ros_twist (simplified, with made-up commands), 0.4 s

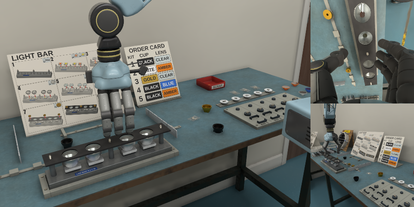R 479 536 934, -3 1 -100, -100 4 3, 70, tips 0 -48 176, 30 45 178, 0 45 178, -30 45 178. Base. Camera -289 663 1308, 88 -28 -39, -32 -95 -4

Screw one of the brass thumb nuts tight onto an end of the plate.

twist: {linear: {x: 0.012, y: -0.015, z: 0.002}, angular: {x: 0.00, y: -0.01, z: -0.12}}
gripper: {position: 0.071}
thumb: {thumb_x: 0.000, thumb_y: 0.000, thumb_z: 0.000}
index: {index_x: 0.000, index_y: 0.000, index_z: 0.000}
middle: {middle_x: 0.000, middle_y: 0.000, middle_z: 0.000}
ring: {ring_x: 0.000, ring_y: 0.000, ring_z: 0.000}
cmd_vel: {linear: {x: 0.000, y: 0.000}, angular: {z: 0.000}}
